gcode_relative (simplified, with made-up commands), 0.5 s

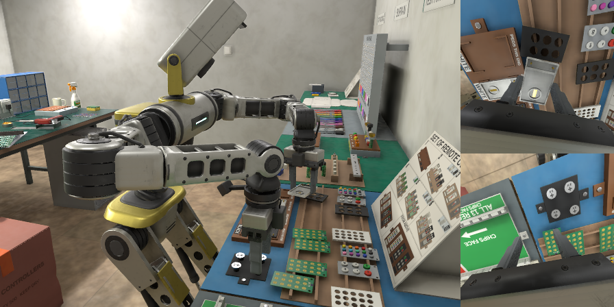R 369 -304 883, 0 0 -100, 1 100 0, 62. L 393 113 869, 4 -5 -100, 95 -31 5, 55. Base. Camera 518 -908 1300, -32 90 -30, 94 33 -1

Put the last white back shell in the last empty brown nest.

T2 G91 G1 X-70.9 Y38.2 Z-16.5 A2.3 B-2.7 C-49.4 S53.2
